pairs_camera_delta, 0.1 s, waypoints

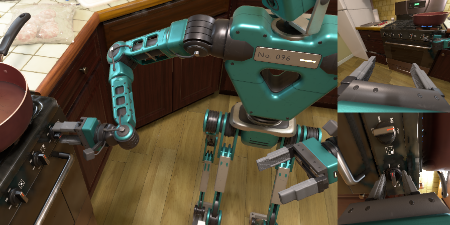R -320 61 976, -97 -3 25, -16 -72 -67, 42. L 220 140 687, -92 38 1, -19 -47 86, 94. Camera 1575, 0 -71 -70

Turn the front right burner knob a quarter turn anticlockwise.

R: position x=+0 y=+0 z=-1 rotation rx=-0.8 ry=-0.1 rz=+0.1 grip=+2
